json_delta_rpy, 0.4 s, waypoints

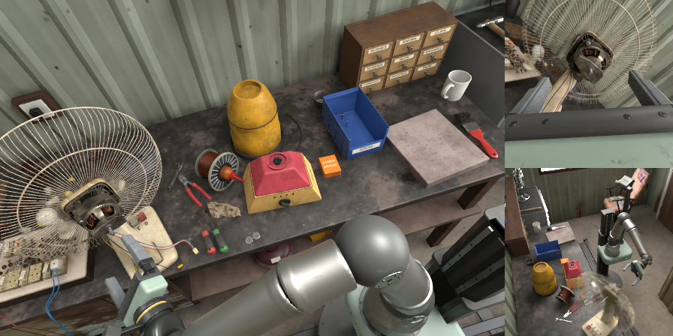R 614 -189 384, 44 -90 0, -64 -31 71, 110. Camera 332 111 975, -5 -59 -81, -96 26 -13

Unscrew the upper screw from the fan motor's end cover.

{"arm": {"position": {"x": 14.9, "y": -17.2, "z": 7.1}, "rotation": {"roll": 2.7, "pitch": -5.3, "yaw": -0.1}, "grip": 0.64}}
